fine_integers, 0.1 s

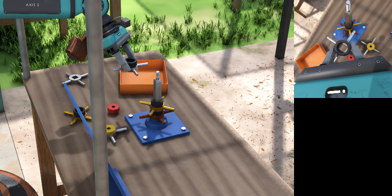R 631 -177 195, 39 -40 -83, -72 -69 0, 48. Camera 103 -1528 951, 34 78 -52, 92 -40 1
63141,-17749,19471,25787,-10988,7861,4751

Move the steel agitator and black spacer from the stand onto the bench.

60298,-11924,15604,25865,-10978,7800,3520
